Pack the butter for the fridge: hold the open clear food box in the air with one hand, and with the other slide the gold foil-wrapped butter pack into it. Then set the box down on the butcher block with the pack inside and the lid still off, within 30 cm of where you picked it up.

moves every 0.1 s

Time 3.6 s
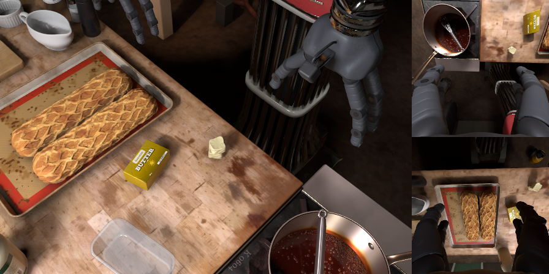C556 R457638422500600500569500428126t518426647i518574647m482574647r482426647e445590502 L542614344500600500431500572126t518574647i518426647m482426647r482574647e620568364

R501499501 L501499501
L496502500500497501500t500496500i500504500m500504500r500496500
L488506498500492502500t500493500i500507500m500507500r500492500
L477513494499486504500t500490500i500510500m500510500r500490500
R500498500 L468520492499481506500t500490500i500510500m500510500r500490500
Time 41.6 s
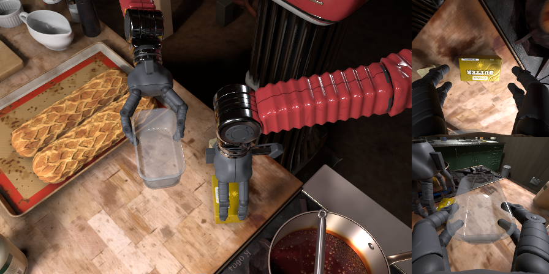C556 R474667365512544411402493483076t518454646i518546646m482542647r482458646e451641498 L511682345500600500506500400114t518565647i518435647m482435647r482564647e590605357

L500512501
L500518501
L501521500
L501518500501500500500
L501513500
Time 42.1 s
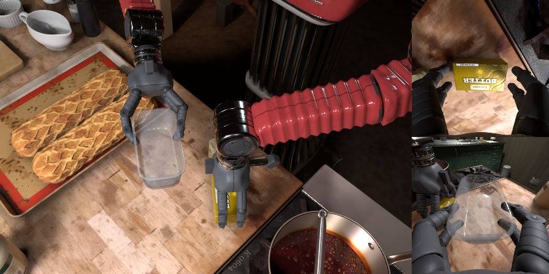C556 R474667365512544411402493483076t518454646i518546646m482542647r482458646e451641499 L511691345500600500506500400114t518565647i518435647m482435647r482564647e589610357

L500506501
hold
hold
hold
L501498500t500497500i500503500m500502500r500497500
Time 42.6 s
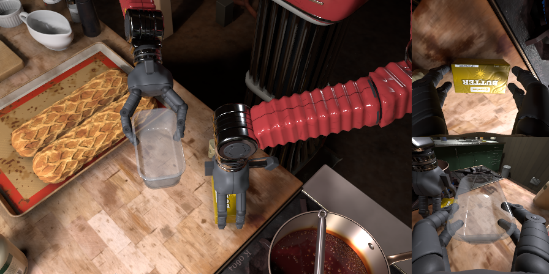C556 R474667365512544411402493483076t518454646i518546646m482542647r482458646e451641499 L511693345500600501506501400114t518565647i518435647m482435647r482564647e588611358

Lt500493500i500506500m500506500r500494500
Lt500490500i500509500m500509500r500491500
Lt500490500i500510500m500510500r500490500
Li500511500m500511500r500489500
Lt500502500i500503500m500502500r500498500
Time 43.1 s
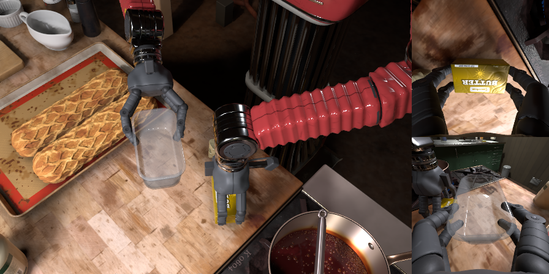C556 R474667365512544411402493483076t518454646i518546646m482542647r482458646e451641499 L511693345500600501506501400097t518556647i518443646m482443647r482556647e588611358

Lt500499501i500511501m500510501r500490501
Lt500491501i500519501m500518501r500481501
Lt500488502i500522501m500521501r500477501
Lt500488501
Lr500477500
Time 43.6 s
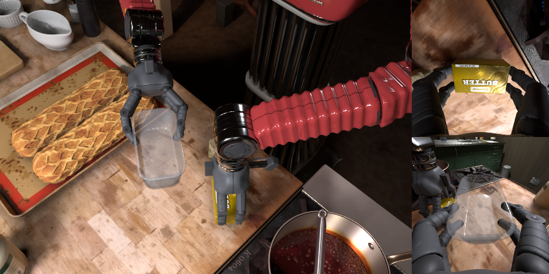C556 R474667365512544411402493483076t518454646i518546646m482542647r482458646e451641499 L511693345500600500506500400095t518556648i518445647m482445647r482556647e588611358

hold
hold
R501499499 L501489501
R502500497500501499500 L501479501
R503501496500502499500 L499465501
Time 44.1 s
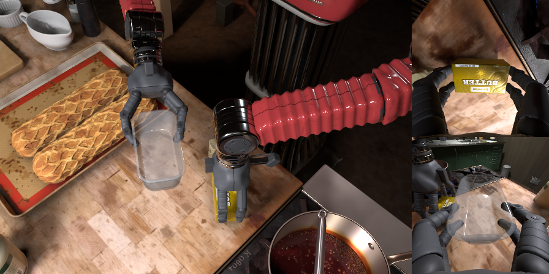C556 R474668364512544411401494484076t518454646i518546646m482542647r482458646e452642498 L511688344500600500506500400095t518556648i518445647m482445647r482556647e589609357

R503502496499502498500 L498454501
R503502495499502498500 L496447501500499501500e502474500
R503503494499503498500 L495446501500498500500
R504503492499503498500 L493446502500498500500
R504505492499503498500 L490447503500498500500
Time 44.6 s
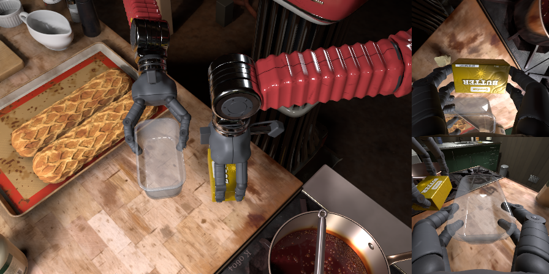C556 R475670361509542410401497488076t518454646i518546646m482542647r482458646e455645495 L508663345499600500508501400095t518556648i518445647m482445647r482556647e589598358

R503504493499503498500 L479452503500498500500
R503503495499502498500 L468463505
R502501495499502498500 L456476507
R501501496 L452489507
R502501497500501499500 L452497507499499500500
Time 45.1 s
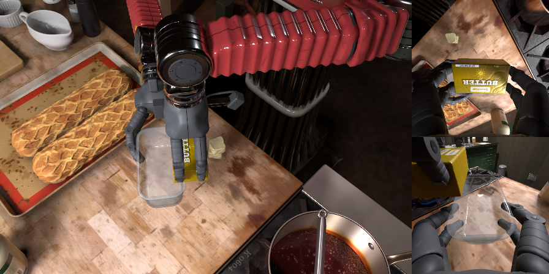C556 R476672357508541409400500492076t518454646i518546646m482542647r482458646e459649492 L489650347500600501510501400095t518556648i518445647m482445647r482556647e571592365

R501500498 L458499505
L469502505
L482504503
L494503501
R502498501 L499500500
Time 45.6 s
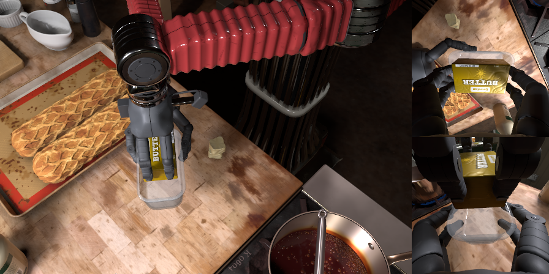C556 R476672357507541409400501492076t518454646i518546646m482542647r482458646e459649492 L477652349500600501510501401095t518556648i518445647m482445647r482556647e555595375

hold
hold
L501507500
L501516499
L502524500
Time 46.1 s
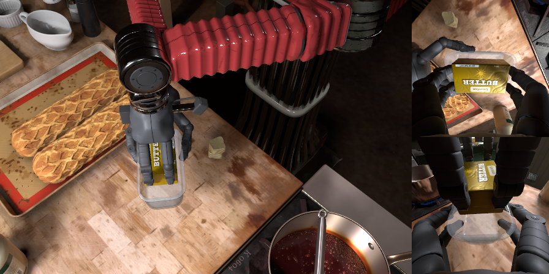C556 R476672357507541409400501492076t518454646i518546646m482542647r482458646e459649492 L477657348500600500511500401095t518556648i518445647m482445647r482556647e555597375

L501525500
L501523501
L501518501500500500500
L501513501
L501511501
